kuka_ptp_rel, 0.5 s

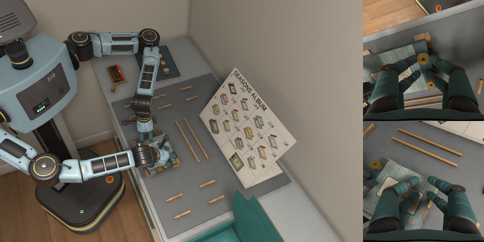R joints 74 1 -88 54 -79 50 -131, 547 158 73, 6 64 -77, 100 -9 0, 17, tips 19 -16 131, 19 17 131, -19 16 131, -19 -16 131. L joints 81 54 -95 117 -100 82 -165, 411 185 63, 0 0 -100, -66 75 0, 19, tips 19 17 131, 19 -18 131, -19 -14 130, -19 13 130. Torso joints 673. Base. Camera 903 -374 1132, -30 53 -79, 84 54 4

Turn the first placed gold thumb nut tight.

R: PTP_REL {A1 -0.01, A2 -0.02, A3 0.01, A4 -0.05, A5 0.02, A6 0.01, A7 -0.04}
R: GRIP(16.9)
L: PTP_REL {A1 0.00, A2 -0.04, A3 0.02, A4 0.01, A5 0.01, A6 0.03, A7 0.05}
L: GRIP(33.7)
L: SET_thumb({thumb_x 0.1, thumb_y 11.3, thumb_z 1.4})
L: SET_index({index_x 0.0, index_y -15.2, index_z 2.2})
L: SET_middle({middle_x 0.0, middle_y -9.7, middle_z 1.1})
L: SET_ring({ring_x 0.0, ring_y 11.2, ring_z 1.1})
